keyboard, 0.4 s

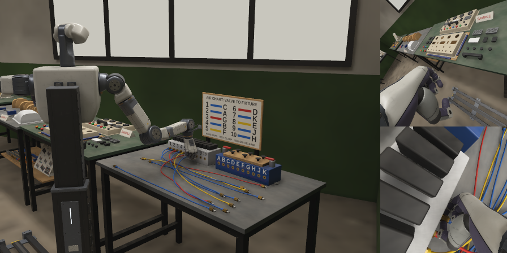R -9 699 2145, -30 87 40, 53 50 -69, 1, tips 16 35 106, 19 57 107, 7 45 63, -10 43 56, -22 42 51. L -925 412 2175, 0 100 0, 15 0 -99, 15, tips 17 -25 106, 17 -68 107, 6 -44 74, -10 -40 66, -21 -39 60. Base. Camera 728, 0 22 97, 100 0 0

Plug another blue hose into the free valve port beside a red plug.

R> d5 w6 k1 e1 x1
